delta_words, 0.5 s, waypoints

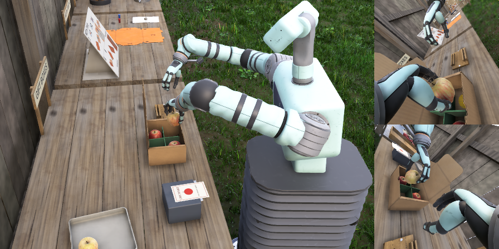R -62 828 1507, -15 97 -21, -57 -26 -78, 40, tips 13 13 104, 17 66 106, 3 66 105. L -42 868 1332, -8 98 16, 66 17 -73, 52, tips 13 -8 105, 18 -72 106, 3 -72 105. Base. Camera 1008, 0 56 83, 100 -1 0

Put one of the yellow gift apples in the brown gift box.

R up 1 tipaway 0 open 1t500500500i500500500m500500500 L left 10 up 1 away 25 cw 3 close 15t501489500i500506500m500505499 B500500500
